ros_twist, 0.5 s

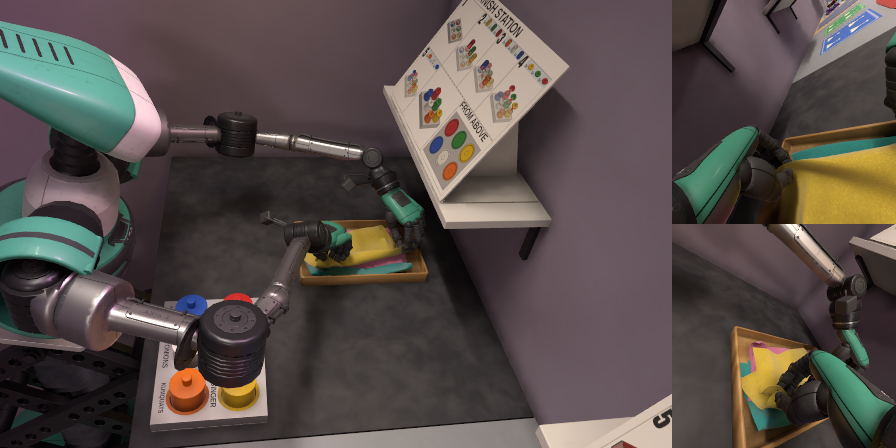R 545 103 825, 10 15 -98, 56 81 18, 0, tips 16 43 122, 21 58 125, 4 57 124, -12 54 122, -28 55 109. L 735 134 827, 14 -18 -97, -57 79 -23, 0, tips 16 -42 122, 22 -57 126, 5 -57 124, -13 -51 122, -28 -53 109. Base. Camera 386 -817 1694, 14 76 -64, 99 -11 10

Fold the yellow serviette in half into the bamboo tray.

right_twist: {linear: {x: 0.001, y: -0.006, z: -0.001}, angular: {x: 0.00, y: 0.00, z: 0.00}}
right_gripper: {position: 0.000}
right_thumb: {thumb_x: 0.000, thumb_y: 0.000, thumb_z: 0.000}
right_index: {index_x: 0.000, index_y: 0.000, index_z: 0.000}
right_middle: {middle_x: 0.000, middle_y: 0.000, middle_z: 0.000}
right_ring: {ring_x: 0.000, ring_y: 0.000, ring_z: 0.000}
right_little: {little_x: 0.000, little_y: 0.000, little_z: 0.000}
left_twist: {linear: {x: -0.001, y: -0.004, z: -0.001}, angular: {x: 0.01, y: 0.00, z: 0.00}}
left_gripper: {position: 0.000}
left_thumb: {thumb_x: 0.000, thumb_y: 0.000, thumb_z: 0.000}
left_index: {index_x: 0.000, index_y: 0.000, index_z: 0.000}
left_middle: {middle_x: 0.000, middle_y: 0.000, middle_z: 0.000}
left_ring: {ring_x: 0.000, ring_y: 0.000, ring_z: 0.000}
left_little: {little_x: 0.000, little_y: 0.000, little_z: 0.000}
cmd_vel: {linear: {x: 0.000, y: 0.000}, angular: {z: 0.000}}
